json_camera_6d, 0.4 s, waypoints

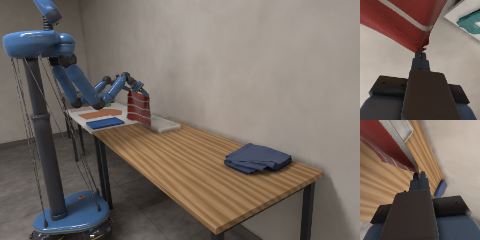R -266 -203 2058, 74 63 23, 67 -74 -12, 5. L -476 -284 2358, 74 29 61, -65 7 76, 2. Base. Camera 628, -5 -97 -24
{"right": {"position": [-0.266, -0.203, 2.058], "rotation": [-0.096, -0.241, 0.966, 0.667, -0.736, -0.117], "gripper": 0.005}, "left": {"position": [-0.476, -0.284, 2.358], "rotation": [-0.176, 0.953, -0.246, -0.650, 0.075, 0.756], "gripper": 0.002}, "base": [0.000, 0.000, 0.000]}

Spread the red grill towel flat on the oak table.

{"right": {"position": [-0.266, -0.203, 2.059], "rotation": [-0.097, -0.240, 0.966, 0.667, -0.736, -0.116], "gripper": 0.000}, "left": {"position": [-0.476, -0.284, 2.358], "rotation": [-0.177, 0.953, -0.247, -0.650, 0.075, 0.756], "gripper": 0.000}, "base": [0.000, 0.000, 0.000]}
